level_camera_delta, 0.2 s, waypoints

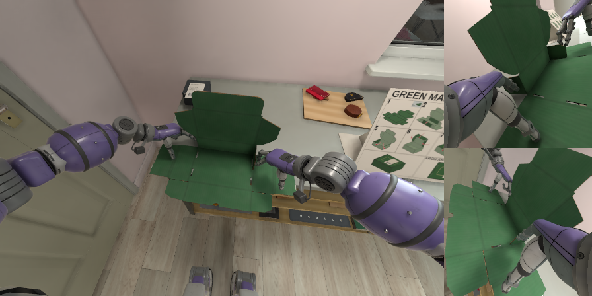R 160 519 256, -5 100 7, -58 -8 81, 96, tips 15 -12 123, 23 97 127, 6 106 125, -10 40 66. L -156 555 395, 32 95 0, -74 25 -62, 96, tips 26 11 123, 24 -99 126, 6 -107 125, -10 -40 66. Base. Head 5 55. Camera 1382, 0 82 57, 100 0 0

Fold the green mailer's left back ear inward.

R501503501499500499499t500500500i502509497m500500500r500500500 L507507498500504498491t499488503i501502500m501500500r500500500 B500500500 E499500
